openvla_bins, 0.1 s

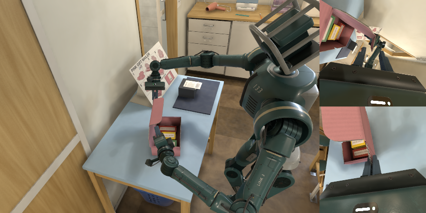R -27 -21 1347, 0 100 8, -99 -1 11, 2. L -5 118 1080, -20 -54 81, -35 -73 -58, 38. Base. Camera 1019, -6 -76 -65

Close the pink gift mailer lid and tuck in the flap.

128 128 128 128 128 128 1 126 130 118 124 140 124 92 128 128 128
